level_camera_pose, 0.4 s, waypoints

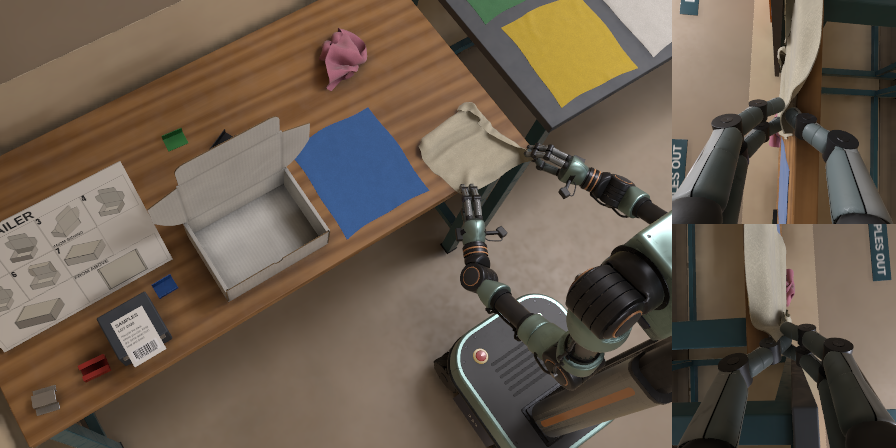R 605 1660 878, -89 3 45, -1 -100 3, 0, tips 0 -1 145, 12 4 147, -12 2 147. L 430 1661 765, -5 3 100, 2 100 -3, 0, tips 0 10 147, 12 -7 147, -12 -6 148. Base. Camera 2476, 6 93 37, 100 -6 0
R651915470411503545499400503000t500500500i500500500m500500500 L607915441495503600502600497000t500500500i500500500m500500500 B500500500

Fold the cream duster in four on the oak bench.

R651916470t500520487i500483491m500483491 L607916441t500475485i500518491m500521489
